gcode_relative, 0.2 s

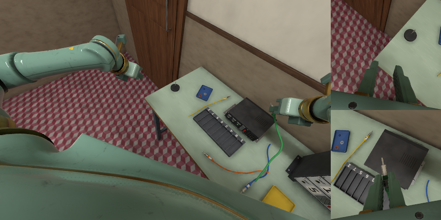R 458 -277 1047, 51 6 -86, 12 -99 0, 10. L 454 276 1044, 56 -6 -83, -11 -99 0, 27. Base. Camera 107 23 1431, 49 17 -86, 33 -94 0

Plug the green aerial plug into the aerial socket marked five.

T1 G91 G1 X0.0 Y0.0 Z0.0 A0.0 B0.0 C0.0 S0.0
